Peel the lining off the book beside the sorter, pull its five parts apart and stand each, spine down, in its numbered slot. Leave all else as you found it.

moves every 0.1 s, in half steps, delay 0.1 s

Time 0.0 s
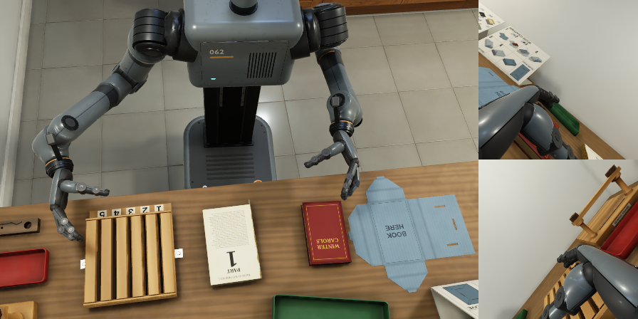C566 R425743323589504454454508412096t517487622i529606624m506607625r482607621e430773443 L571746350433519428429512569096t517513622i529394624m506393625r482393621e579760487

hold
R500496500 L500496500
R500486500e500486500 L500486500e500486500
R500472500e500470500 L500472500e502468500
R500458500e500458500 L500460500e500458500
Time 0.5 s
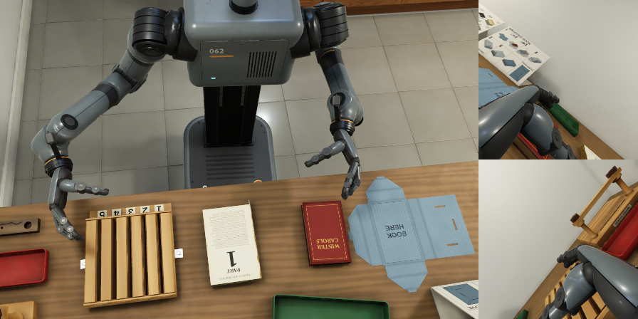C566 R425741322589504454454508411096t517487622i529606624m506607625r482607621e430772443 L571744350433519428429513569096t517513622i529394624m506393625r482393621e579759487

R500450500e498456500 L500450500e494460497
R500446500e496456498 L500446500e494462495
R500454500e498458500 L500452500e498462498
R500458500e500460500 L500458500e500460500
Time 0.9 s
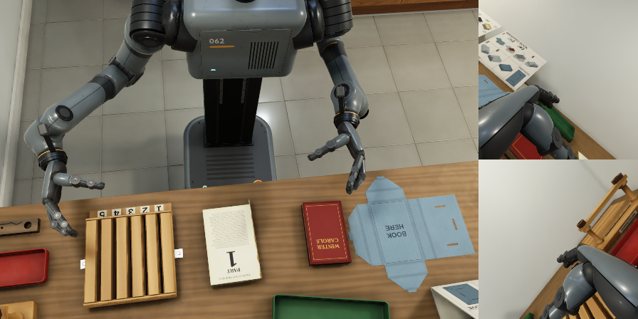C566 R425730322589504454454508412096t517487622i529606624m506607625r482607621e429762442 L571733350433519428429512569096t517513622i529394624m506393625r482393621e578751486

R502460500e502460500 L500460500e500460500
R500460500e502460500 L500460500e500458500
R500460500e500458500 L500458500e500458500
R500460500e500458502 L500460500e502458500
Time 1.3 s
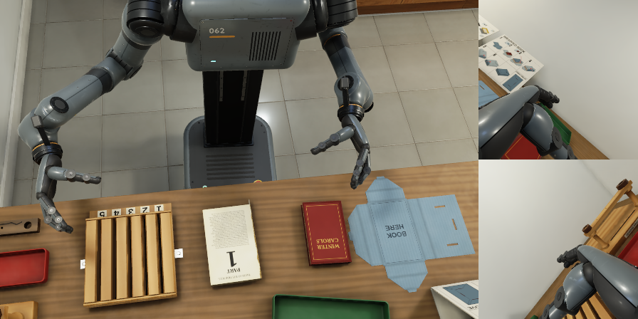C566 R425722322589504454454508412096t517487622i529606624m506607625r482607621e429754442 L571724350433519428429512569096t517513622i529394624m506393625r482393621e578742486

R500460500e500458502 L500460500e500458500
R500460500e502458500 L500460500e500458500
R500462500e504458500 L500462500e504454502
R500472500e506462503 L500472500e510454505
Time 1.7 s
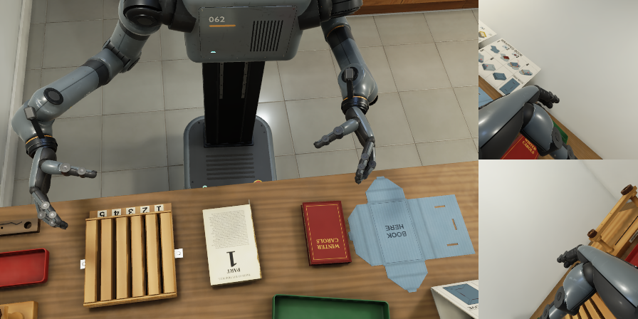C566 R425713322589504454454508411096t517487622i529606624m506607625r482607621e429745442 L571715350433519428429512569096t517513622i529394624m506393625r482393621e578733486

R500486500e504476502 L500486500e508472503
hold
R500500500
hold
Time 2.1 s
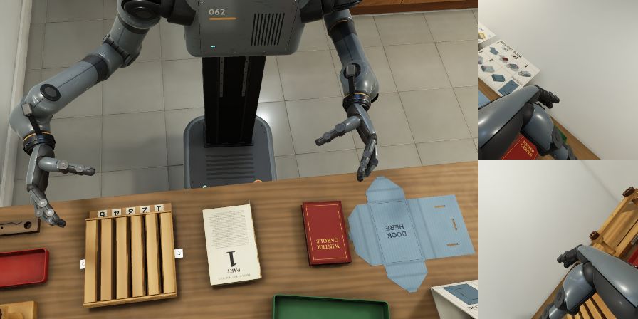C566 R425710323589504454454508412096t517487622i529606624m506607625r482607621e430739443 L571713350433519428429512569096t517513622i529394624m506393625r482393621e580727487

hold
hold
B494500498
B480500494
B465500489
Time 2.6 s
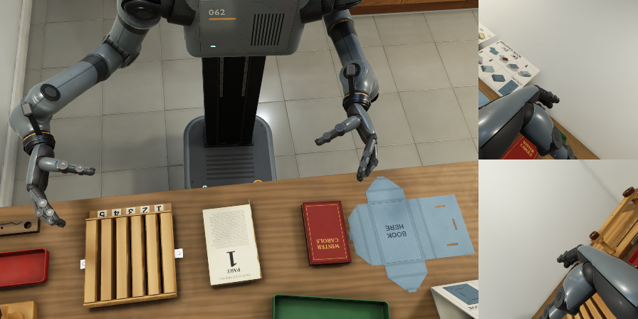C566 R425710323589504454454508412096t517487622i529606624m506607625r482607621e430739444 L571713350433519428429512569096t517513622i529394624m506393625r482393621e579727487

B458501486
B461501487
B472500492
hold
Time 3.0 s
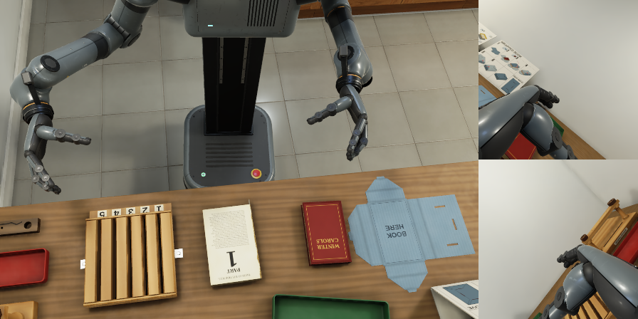C566 R419710344587504451451508413096t517487622i529606623m506607625r482607621e429739462 L566712366431519431432513572096t517513622i529394623m506393625r482393621e580727501

hold
hold
hold
hold
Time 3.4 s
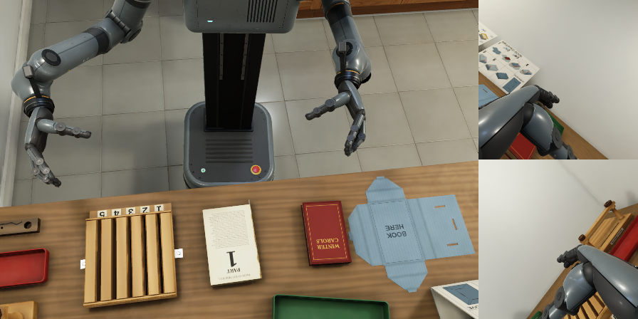C566 R419711344587505451451509413096t517487622i529606623m506607625r482607621e428739465 L566713366430520431432512572096t517513622i529394623m506393625r482393621e580727503

hold
hold
hold
hold
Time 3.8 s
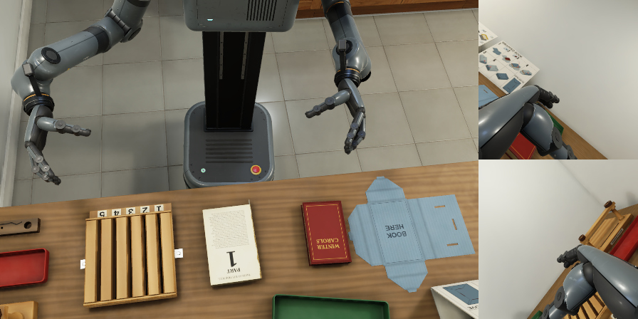C566 R419710346587504451451508413096t517487622i529606623m506607625r482607621e428739465 L566713368430519431432513572096t517513622i529394623m506393625r482393621e580727503

hold
Lt501500500i500499500
Lt524485503i501493497m500495499r500499500
Lt552456495i502478487m500484496r499490497
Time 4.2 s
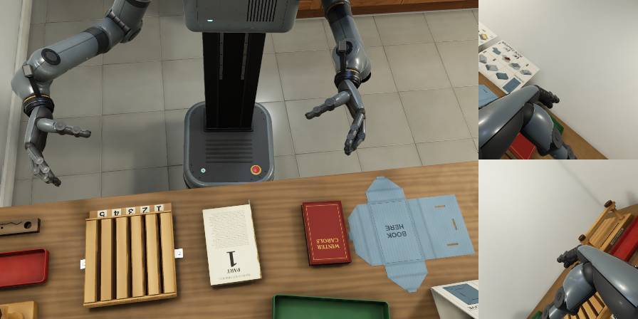C566 R419710345587504451451508413096t517487622i529606623m506607625r482607621e428739465 L566713367430519431432513572096t517513622i529394623m506393625r482393621e580727503

Lt559426476i504469479m500468489r498480491
Lt532411457i503471477m500466485r497475486
Lt493422456i502483485m500472482r497475481
Lt477452472m500487489
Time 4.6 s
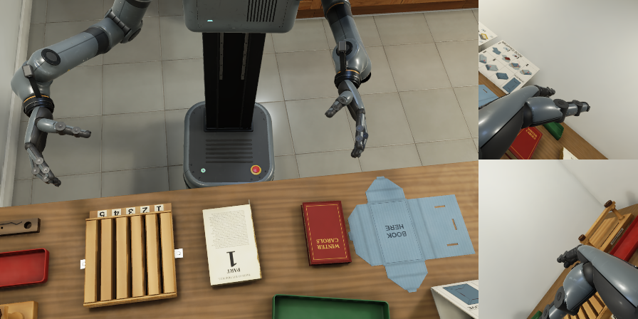C566 R419710345587504451451508413096t517487622i529606623m506607625r482607621e428739465 L566713367430519431432512572063t582445602i532368608m506363615r480374613e580727503

Lt486484492m500494493r499494495
Lt495501504i499508507m500509507r500504504
Lt495516511i496539523m500550521r503528517
Lt485529512i492573523m500593502r507576510
